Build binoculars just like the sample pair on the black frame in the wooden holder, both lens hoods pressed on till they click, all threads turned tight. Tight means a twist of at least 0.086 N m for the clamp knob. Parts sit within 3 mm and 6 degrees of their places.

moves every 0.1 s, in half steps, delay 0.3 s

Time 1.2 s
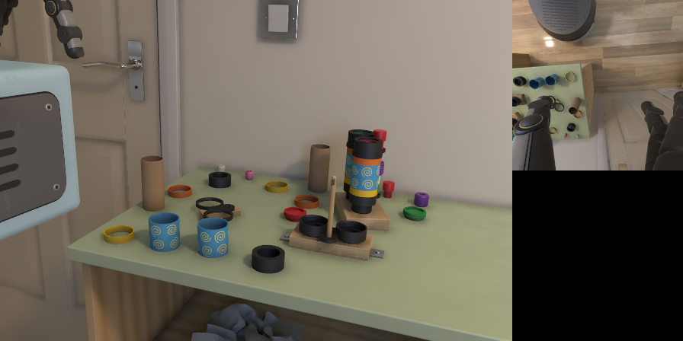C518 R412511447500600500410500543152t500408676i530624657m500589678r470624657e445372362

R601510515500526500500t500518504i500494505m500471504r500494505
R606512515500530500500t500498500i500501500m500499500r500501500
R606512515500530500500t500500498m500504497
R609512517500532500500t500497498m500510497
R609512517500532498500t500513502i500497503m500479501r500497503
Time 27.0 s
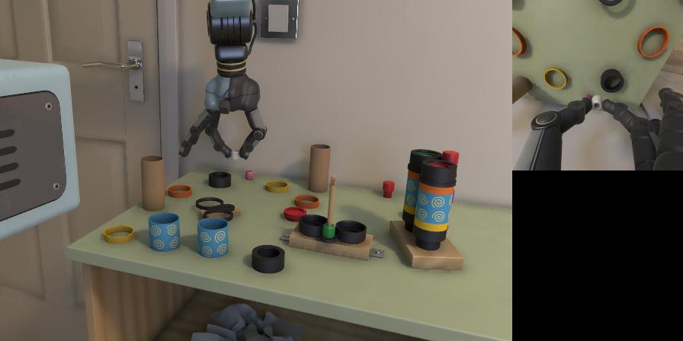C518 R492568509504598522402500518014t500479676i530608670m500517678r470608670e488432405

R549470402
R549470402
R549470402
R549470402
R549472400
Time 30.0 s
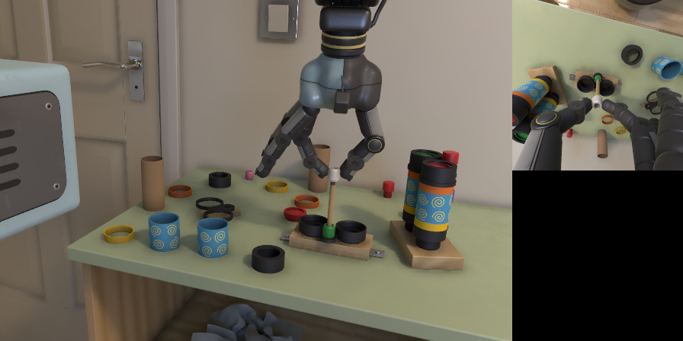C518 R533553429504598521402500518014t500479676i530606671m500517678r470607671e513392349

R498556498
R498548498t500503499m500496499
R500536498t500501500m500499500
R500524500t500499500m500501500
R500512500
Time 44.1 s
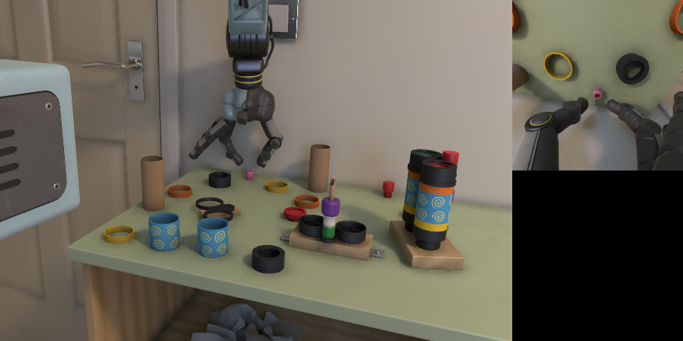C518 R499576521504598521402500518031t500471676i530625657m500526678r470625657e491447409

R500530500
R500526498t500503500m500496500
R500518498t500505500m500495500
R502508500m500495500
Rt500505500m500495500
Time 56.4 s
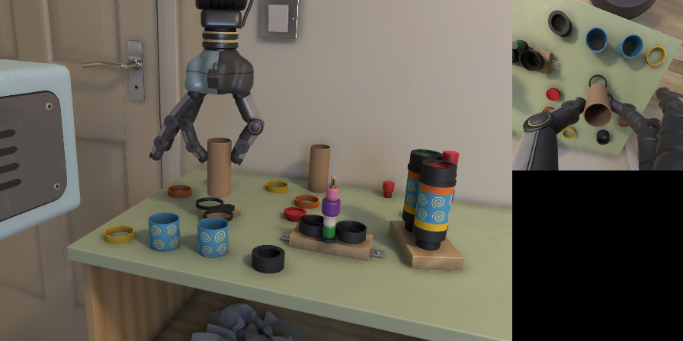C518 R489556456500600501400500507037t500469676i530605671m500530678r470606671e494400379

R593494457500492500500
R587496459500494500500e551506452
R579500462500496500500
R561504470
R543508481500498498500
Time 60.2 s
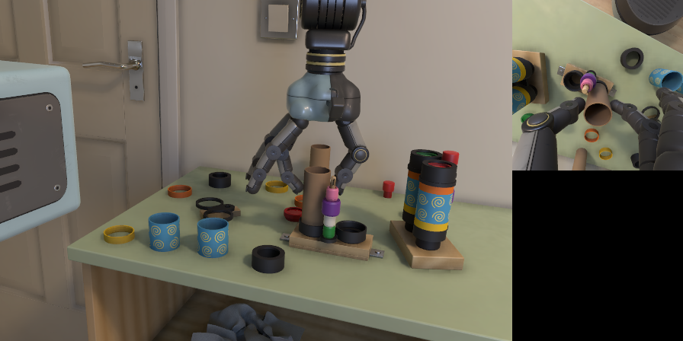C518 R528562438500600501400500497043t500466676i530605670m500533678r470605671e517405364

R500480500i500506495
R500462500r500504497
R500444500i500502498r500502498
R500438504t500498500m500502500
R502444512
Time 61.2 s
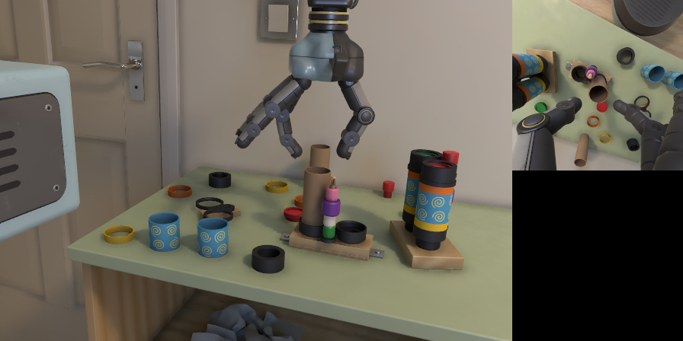C518 R528547441500600501400501497055t500460676i530624657m500538678r470624657e513398359

R517510602504512500500
R515512602504514498500
R515514602504514498500
R515516602506512498500
R517516600506512498500
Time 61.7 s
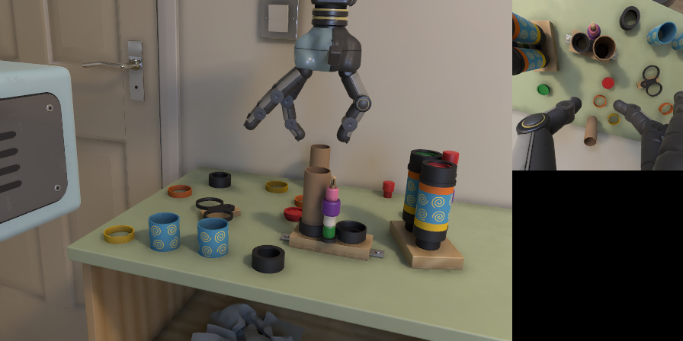C518 R532546465500600503400500507055t500460676i530624657m500538678r470624657e514409371

R515516598504514498500
R513518596504512498500
R513520584504508498500
R510520564504506498500
R507520540
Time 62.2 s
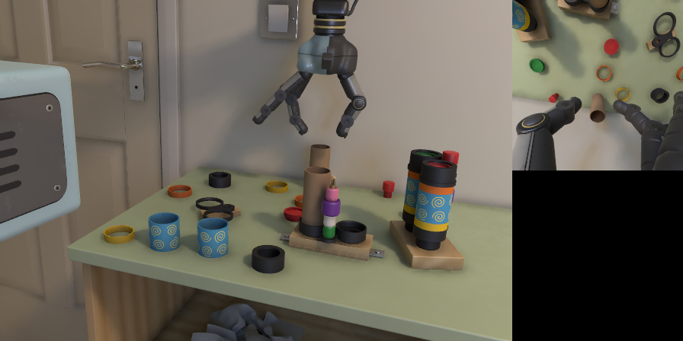C518 R535550491501600505402500520055t500460676i530624657m500538678r470624657e511428388

R503520520
R502516506
hold
hold
hold
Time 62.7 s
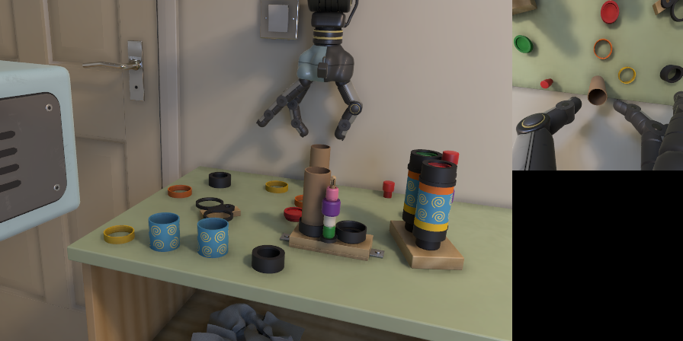C518 R537555506501600506403500524055t500460676i530624657m500538678r470624657e508443398

R502500500
R502506500
R500518502
R500534502
R500546500
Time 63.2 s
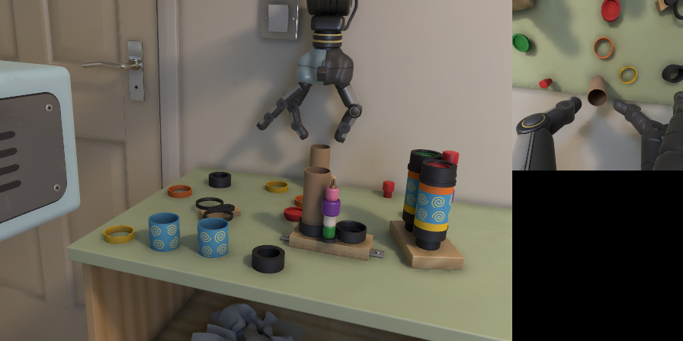C518 R537556506502600507403500524055t500460676i530624657m500538678r470624657e508443398

R500548498
R500540500
R498530500t500504500m500496500
R498518500t500505500m500495500
R500506500t500505500m500495500
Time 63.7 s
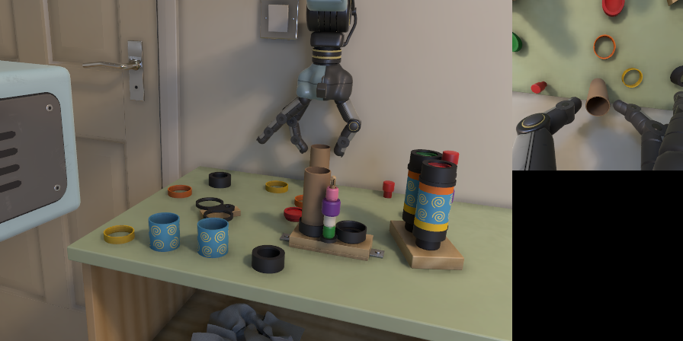C518 R538565506502600507403500524055t500460676i530624657m500538678r470624657e508449400

Rt500505500m500495500
Rt500505500m500495500
R500500500t500505500m500495500
R500500500t500505500m500495500
Rt500502499i500499501m500496499r500499501
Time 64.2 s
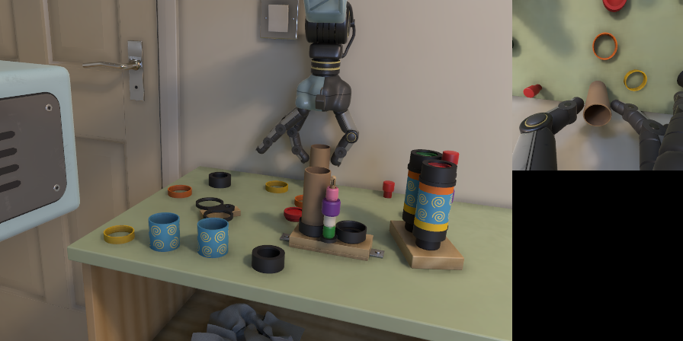C518 R537569506502600507403500524045t500464676i530624657m500533678r470624657e508451401

Rt500503499i500494505m500493498r500495504
R500492500i500493506r500493506
R500480500t500505499i500492506m500493498r500492506
R500466490502504500500i500492506r500492506
R501458472500508500500i500492506r500492506
R502460448500522500500i500492505r500494504
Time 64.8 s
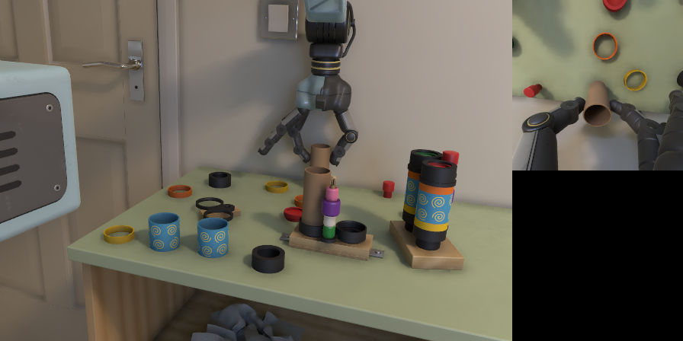C518 R538569506502600507403500524039t500467676i530619662m500529678r470619661e508451401

R504466426500540500500i500493504r500493504
R507472406500554500500e504406450
R507476398500560502500
R507482394498564502500i500499501r500498502
R505486396498564502500
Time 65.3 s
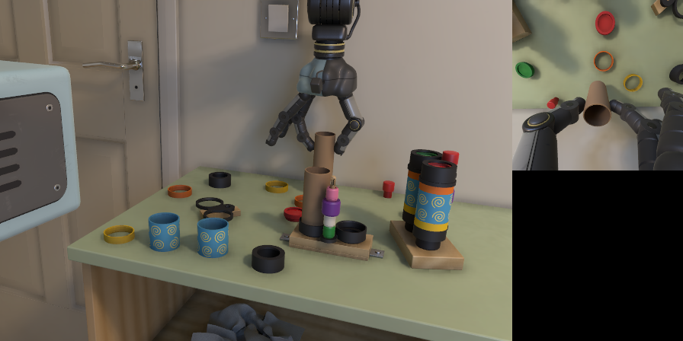C518 R538559494504600507410500544038t500468676i530607670m500529678r470608669e509435394

R503488396498564502500
R505488396498564500500
R507490396498564500500
R505490396498564500500
R505494398498560502500
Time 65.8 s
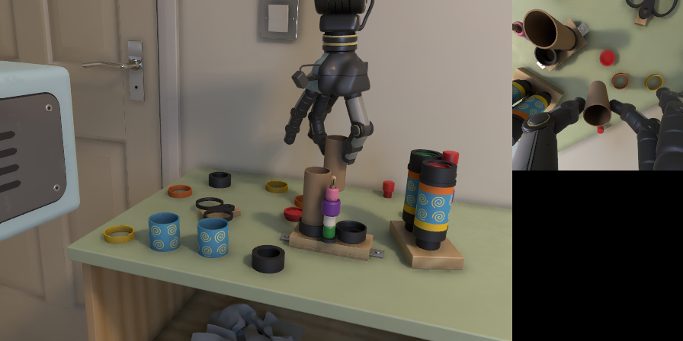C518 R540555466506600505450499586038t500468676i530606671m500529678r470605671e506413382

R505496406498552502500
R504500420498538500500
R502504440498520500500
R501512462498508500500
R503518482
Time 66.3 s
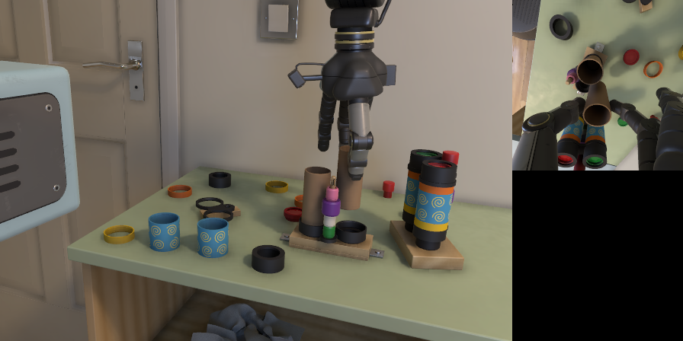C518 R542554440507600501501499600038t500468676i530606671m500529678r470605671e500399374

R500516496
R500508500
hold
hold
hold
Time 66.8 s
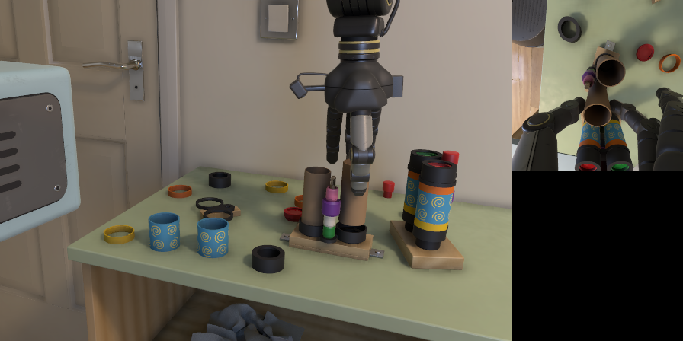C518 R542557433507600500507500600038t500468676i530606671m500529678r470605671e500398372

hold
R500502500498500500500
R502506500
R500508500
R500510498
R500510498
R500510500
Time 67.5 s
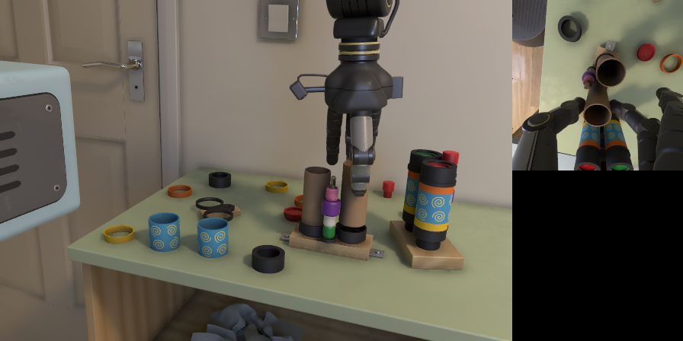C518 R543558433507600499507500600038t500468676i530606671m500529678r470605671e500398373

R500508500
R500508500t500503499m500497499
R500510500t500499500m500499500
R500508500m500501500
Rt500499500
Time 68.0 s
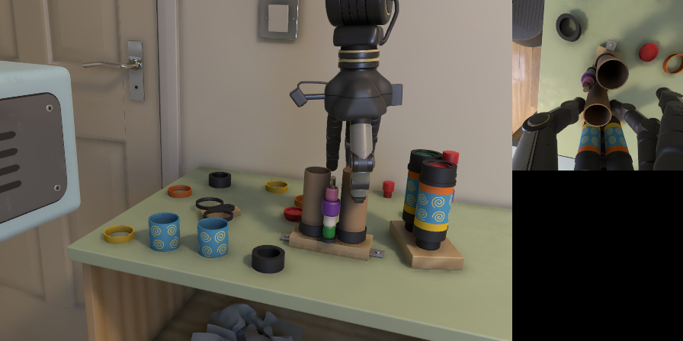C518 R543560433507600499507501600038t500468676i530606671m500529678r470605671e500400374

Rt500499500m500501500
Rt500498500m500501500
Rt500494500i500501499m500505500r500501499
Rt500495500i500510494m500505500r500510493
Ri500514491r500515490
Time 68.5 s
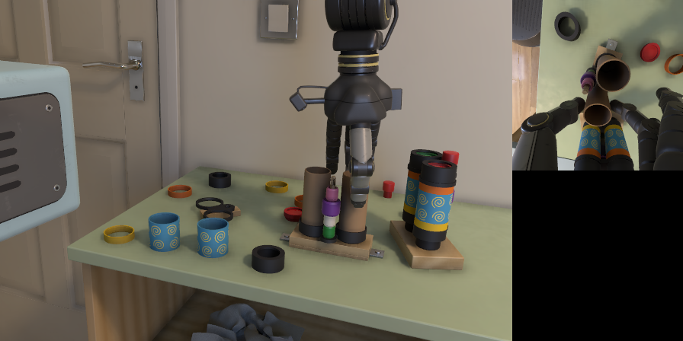C518 R543562433507600499507501600042t500466676i530606671m500531678r470605671e501401375

Rt500499500i500514490r500513491
R500492500i500508493r500509493
R500478500i500505495r500504496
R500460500i500505496r500505496
R500442500i500505496
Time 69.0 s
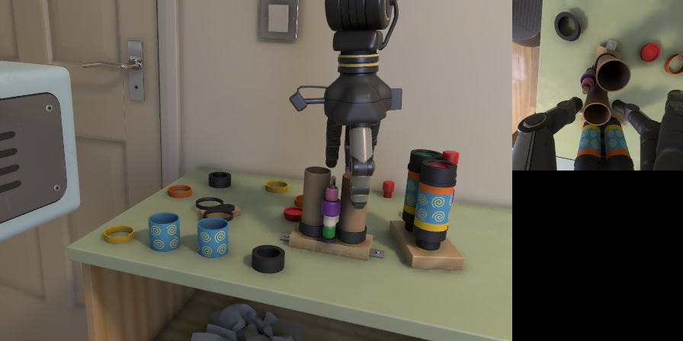C518 R543562433507600499507501600051t500461676i530620661m500536678r470620661e501401375

R494440500t500497500m500503500r500505496
R482452501t500494500i500503497m500506500r500504496
R460470503498504500500
R436486506500508500500
R414502505500512500500
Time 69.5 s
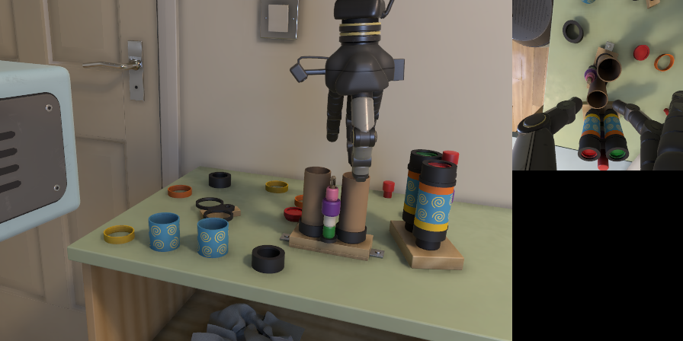C518 R542550433507600499507500600054t500460676i530624658m500538678r470623659e497394370

R400510505500518502500
R392518507500522504500
R392520507500522504500
R394522505500522502500
R394524505500522502500
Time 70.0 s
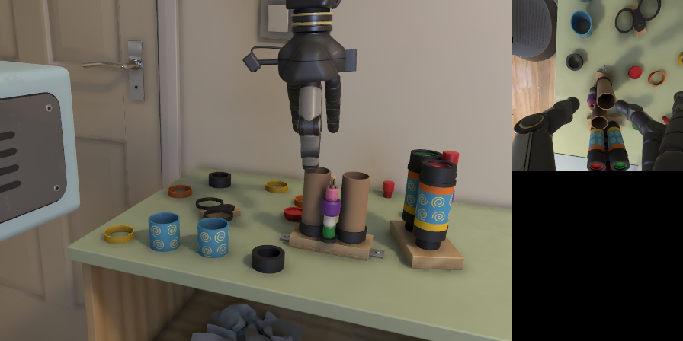C518 R521549434506600499518500598062t500456676i530624657m500542678r470625657e486389371

R394526505502522502500
R396528505502522504500
R394528505502522504500
R394528507502520502500
R394530505502520502500
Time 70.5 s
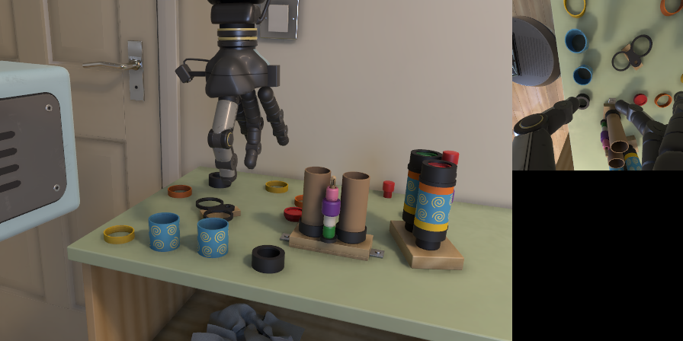C518 R493555435504600499538500593063t500456676i530625657m500542678r470625656e471388378

R396532505502522502500
R398536505502522504500
R398538505502520504500
R410542505502516502500
R426546504500510500500
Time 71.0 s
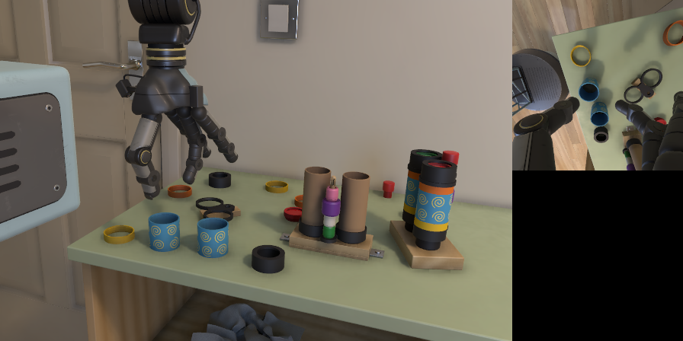C518 R466563436502600500556499583063t500456676i530625657m500542678r470625656e455390386

R450544504500506502500
R476538501
R496524500
R500512500
R500502500
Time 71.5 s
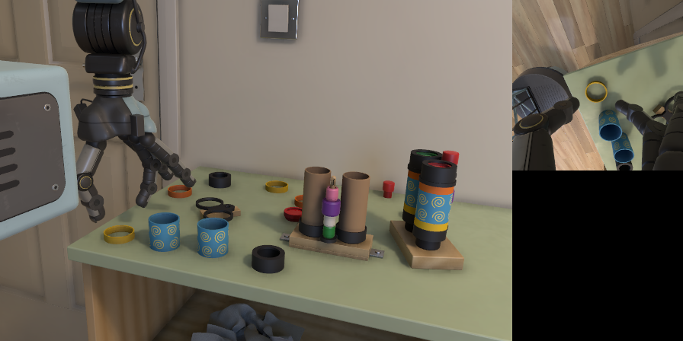C518 R446575437500600500565500576063t500456676i530625657m500542678r470625656e442398394

hold
hold
hold
R498512500
R498524500
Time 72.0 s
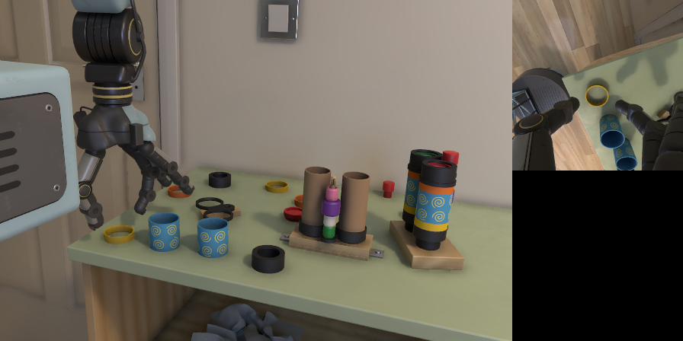C518 R446577437500600500564500576063t500456676i530625657m500542678r470625656e442400396

R498532500
R500530498t500502500m500498500
R500522498t500505500m500495500
R500514498t500505500m500495500
R500506500t500505500m500495500
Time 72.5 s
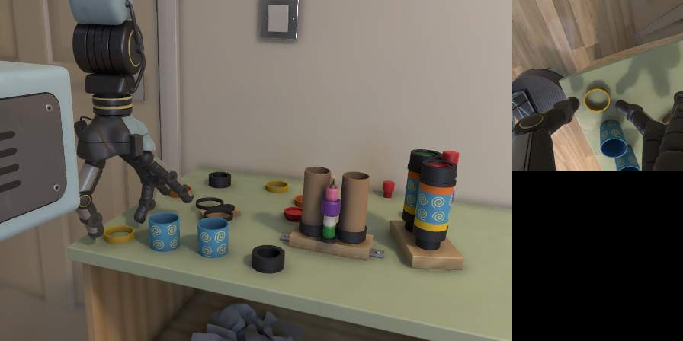C518 R446582437500600500564500577063t500456676i530625657m500542678r470625656e442403399

R500502500t500505500m500494500
Rt500505500
Rt500506500m500495500
Rt500506500m500494500
Rt500502499m500496499r500499501
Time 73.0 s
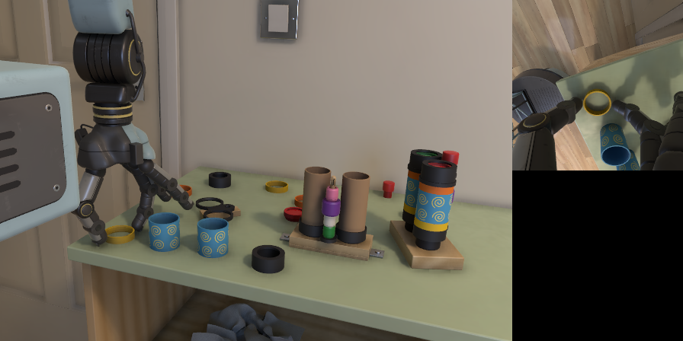C518 R446584437500600500564500576050t500462676i530625657m500535678r470625656e442406401

R500498500t500503499i500494505m500493498r500495505
R500486500i500493506r500493506
R502470500t500505499i500492506m500493499r500493506
R512448500i500492506r500493506
R528434499i500492506r500492506
R554430500i500493505r500495504
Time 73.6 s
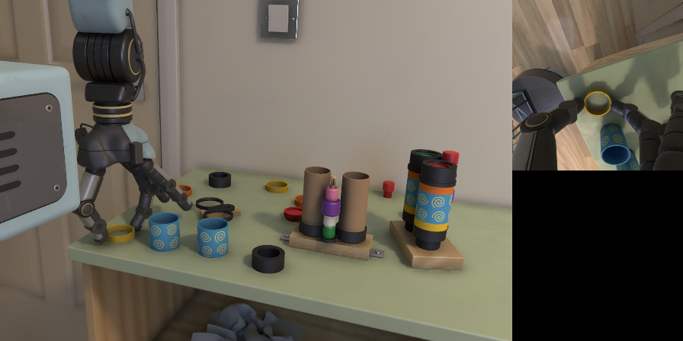C518 R446583437500600500564500576045t500465676i530620661m500533678r470621660e442405400

R576436500i500493505
R592444499
R598452499i500496502r500501499
R602460499
R604464501
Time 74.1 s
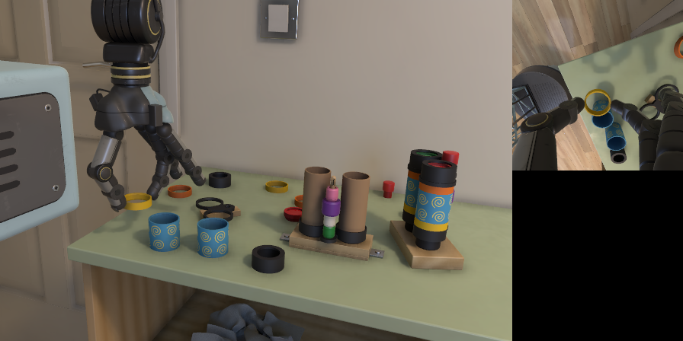C518 R456568437500600501564500576044t500465676i530609669m500533678r470613667e448394390

R604468499r500498501
R604470499
R606472499r500496502
R606472501r500496502
R606472499r500496503
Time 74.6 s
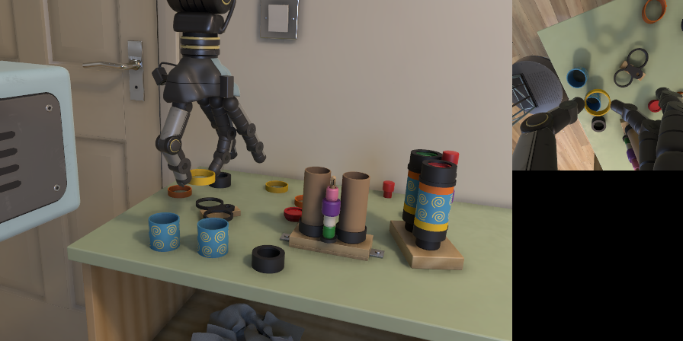C518 R483557437500600500564500577044t500465676i530605671m500533678r470613667e464389382

R604474499
R600478499
R592484499r500499500
R572490500r500501499
R552498498
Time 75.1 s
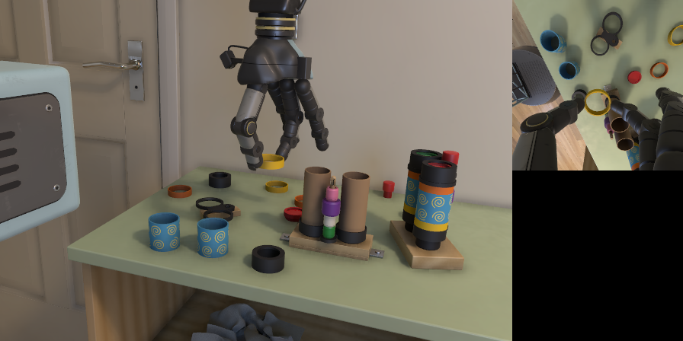C518 R510550437500600500564500577044t500465676i530605671m500533678r470607670e478389376

R528510499r500499500
R510518500
hold
R500504500
hold
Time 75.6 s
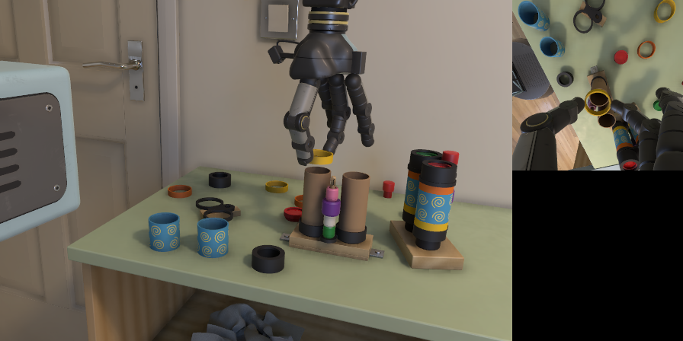C518 R528548437499600500564500577044t500465676i530605671m500533678r470607670e487392375

hold
R500504502
R500508504500500498500
R500510504
R498510502
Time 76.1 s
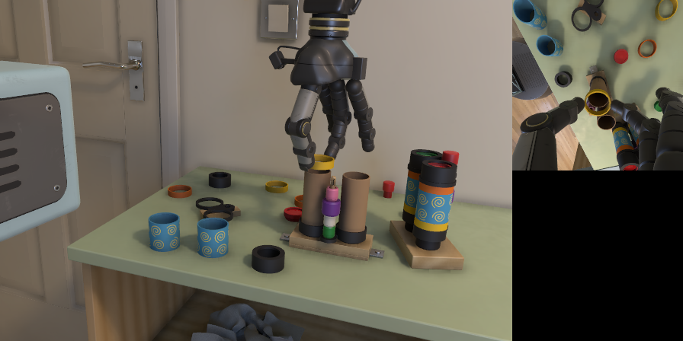C518 R528550437500600500564500577044t500465676i530605671m500533678r470605671e487392375

R500510500
R500512500
R500518500
R498524500
R500534500
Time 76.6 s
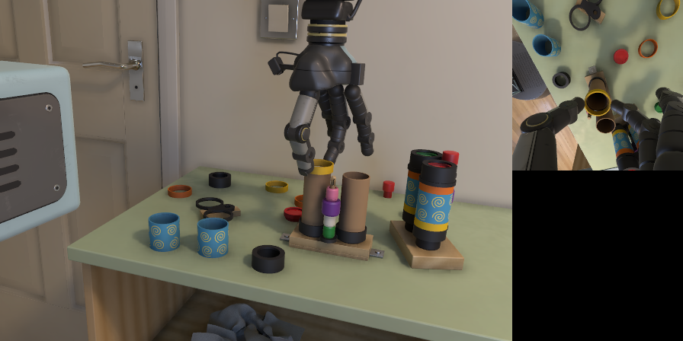C518 R528552438501600500564499577044t500465676i530605671m500533678r470605671e487394377

R500542500
R500552500
R500556500
R500554500
R500546500t500503499m500495499
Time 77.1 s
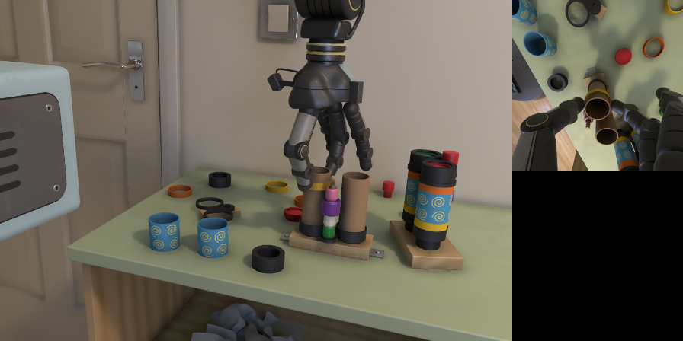C518 R528560438501600500564500577044t500465676i530605671m500533678r470605671e489398381

R500532500t500501500m500498500
R500520500t500499500m500501500
R500508500
Rt500499500m500501500
Rt500499500
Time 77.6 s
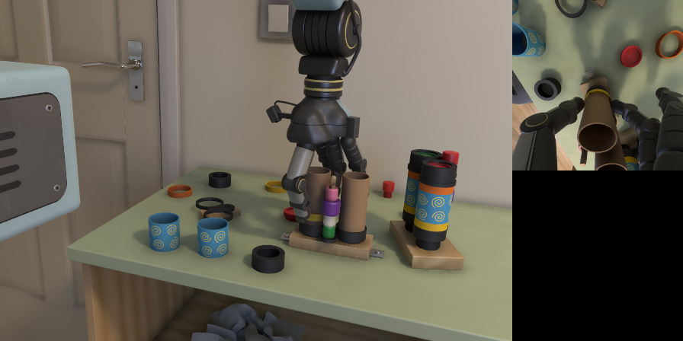C518 R528572438501600500564500577045t500465676i530605671m500534679r470605671e493407386

R500500500t500497500m500503500
Rt500494500i500506496m500506500r500506496
Ri500512492r500512492
Ri500513491m500503500r500515490
R500498500i500511492r500512491
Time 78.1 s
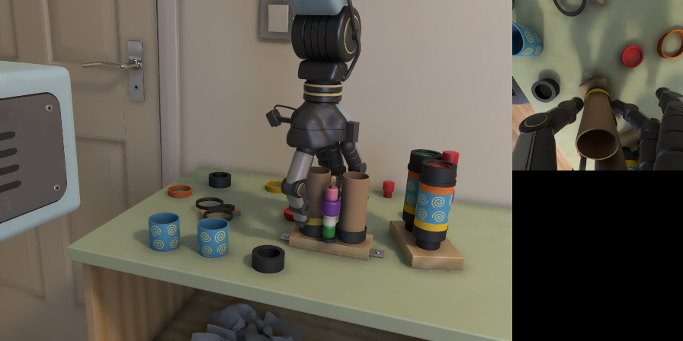C518 R528574438501600500564499577049t500463676i530605671m500536679r470605671e493407386

R500486500i500508494r500508494
R500470500i500506495
R500446500r500502498
R500426500
R500414498i500501499r500501499
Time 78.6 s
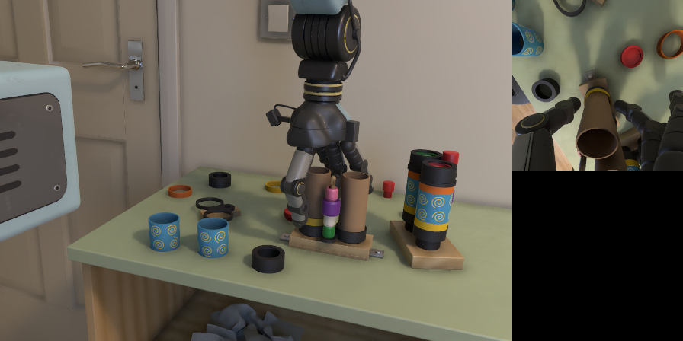C518 R528573438501600500564499577059t500458676i530621660m500540679r470622659e493407386

R500414500t500499500r500505496e485450458
R498430508500502502500t500498500m500502500r500505496e489464468
R499452518500504502500r500502498
R493476538500508502500
R488494560502516502500r500501499
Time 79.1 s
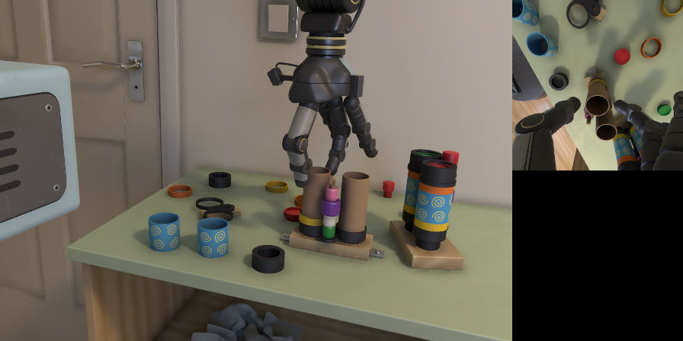C518 R528554438501600501564499577059t500458676i530624657m500540679r470622659e488395378

R485512583504526504500
R485522595506534506500
R483530599506536506500
R481534601508538504500
R479536599508538504500
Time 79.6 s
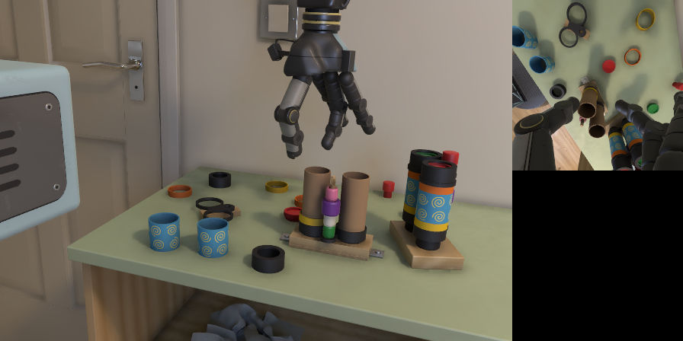C518 R525548450499600502573499568062t500456676i530624657m500542679r470623659e485396380

R481538597508540502500
R483540597510540502500
R481542597510538502500
R483546595510538502500
R483550589510536500500
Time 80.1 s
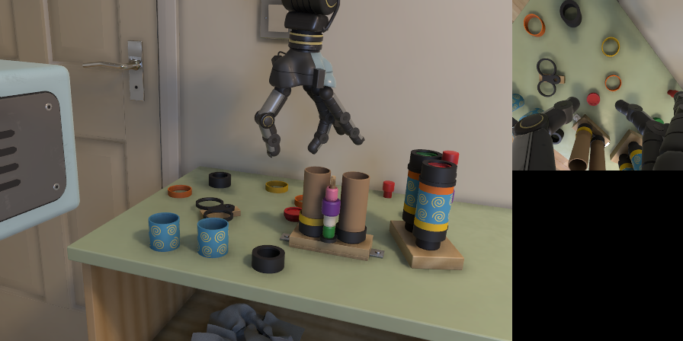C518 R520557476496600508592501539062t500456676i530624657m500542679r470623658e482411395

R486554572510528500500
R488554554508518498500
R497546528504510498500
R498534512
R502518502
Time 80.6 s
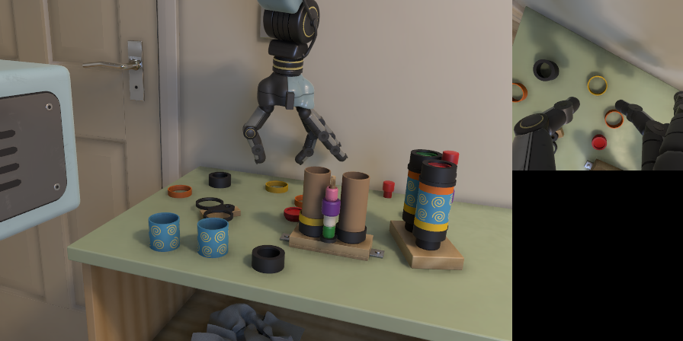C518 R515569500498599516600501508062t500456676i530624657m500542679r470623658e476429408

hold
hold
hold
R500512500
R500524500
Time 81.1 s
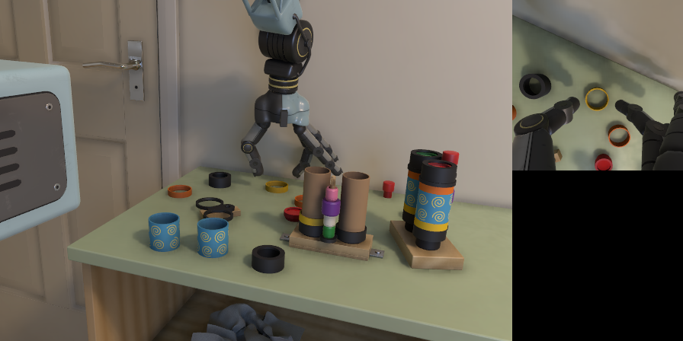C518 R515577504499598517600500503062t500456676i530624657m500542679r470623658e475436412

R500532500
R500528500502500500500t500502500m500498500r500501499
R500522498t500505500m500494500
R500514498t500505500
R500506500t500506500m500494500r500502498
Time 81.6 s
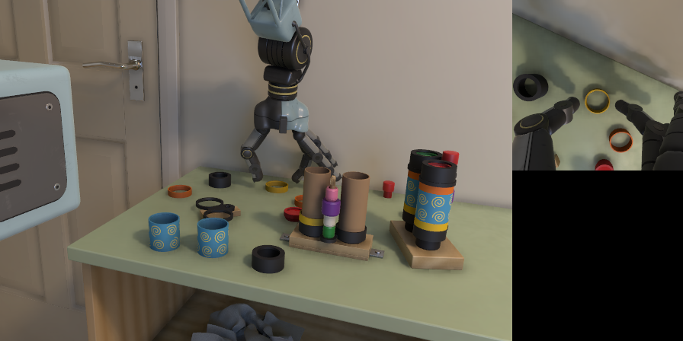C518 R515581504499598518600500503062t500456676i530624657m500542679r470623658e476439413

R500504500t500506500m500494500
Rt500506500m500494500
Rt500506500m500494500
Rt500506500m500494500
Rt500503499i500499501m500495499r500502498
